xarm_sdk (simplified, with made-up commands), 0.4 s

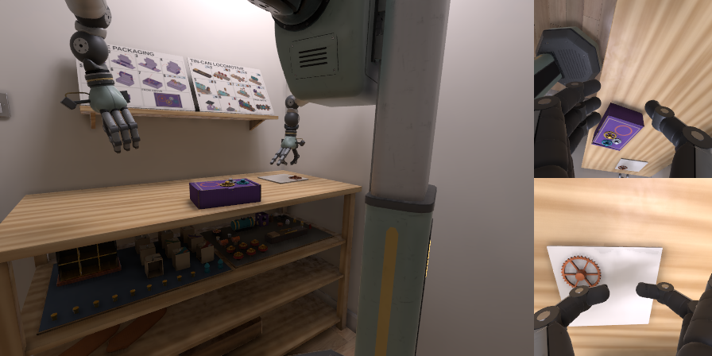R 473 -539 888, 2 5 -100, 22 97 5, 28, tips 0 -24 129, 23 102 130, 0 22 131, -23 103 129. L 539 264 1021, -4 -21 -98, 99 -14 -1, 53, tips 0 36 145, 23 -35 147, 0 -35 147, -23 -35 147. Base. Camera -178 624 1059, 55 -82 -18, -83 -56 1
right.set_servo_cartesian([472.6, -538.7, 888.0, 176.9, 0.5, 167.4])
right.set_gripper_position(190)
right.move_thumb(0.0, -24.0, 128.7)
right.move_index(23.0, 102.3, 129.5)
right.move_middle(0.0, 22.0, 130.8)
right.move_ring(-23.0, 102.8, 129.0)
left.set_servo_cartesian([538.7, 264.2, 1021.0, -179.3, 12.1, 82.0])
left.set_gripper_position(360)
left.move_thumb(0.0, 36.4, 145.0)
left.move_index(23.0, -34.8, 146.6)
left.move_middle(0.0, -34.7, 146.8)
left.move_ring(-23.0, -34.8, 146.9)
base.move(0.0, 0.0, 0.0)

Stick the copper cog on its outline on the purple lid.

right.set_servo_cartesian([474.7, -601.3, 853.9, 177.1, -0.1, 167.4])
right.set_gripper_position(191)
right.move_thumb(0.0, -23.8, 128.8)
right.move_index(23.0, 101.4, 130.2)
right.move_middle(0.0, 22.1, 130.8)
right.move_ring(-23.0, 103.6, 128.2)
left.set_servo_cartesian([538.8, 264.1, 1021.1, -179.3, 12.1, 82.0])
left.set_gripper_position(361)
left.move_thumb(0.0, 36.5, 145.0)
left.move_index(23.0, -35.4, 146.6)
left.move_middle(0.0, -34.9, 147.0)
left.move_ring(-23.0, -34.5, 146.9)
base.move(0.0, 0.2, 0.0)
